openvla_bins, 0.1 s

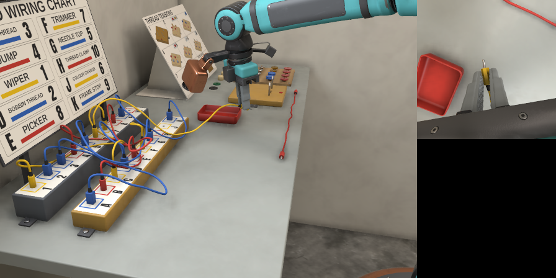R 97 -96 1123, 14 87 47, 39 38 -84, 11. Base. Camera 455, 0 -91 -41

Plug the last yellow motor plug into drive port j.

117 127 121 121 125 153 0 128 128 128
